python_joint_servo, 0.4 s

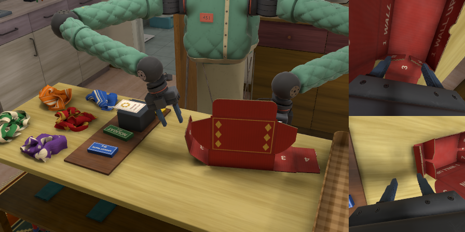R joints 92 41 -98 104 -81 67 -122, 768 -84 132, 0 32 -95, -3 95 32, 52. L joints 86 54 -94 106 -92 77 -37, 759 267 84, 2 -11 -99, -100 -3 -1, 81. Torso joints 597. Base. Camera 1838 183 825, -83 -20 -52, -21 98 -4
right.servo_j([1.597, 0.722, -1.703, 1.814, -1.422, 1.168, -2.123])
right.gripper.move(0.052)
left.servo_j([1.493, 0.945, -1.644, 1.848, -1.600, 1.351, -0.640])
left.gripper.move(0.081)
torso.move(0.597)
base.move(0.000, 0.000, 0.000)

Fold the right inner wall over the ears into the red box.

right.servo_j([1.551, 0.733, -1.707, 1.804, -1.440, 1.130, -2.150])
left.servo_j([1.475, 0.940, -1.658, 1.841, -1.615, 1.340, -0.641])
left.gripper.move(0.082)
torso.move(0.596)
base.move(0.000, 0.000, -0.001)
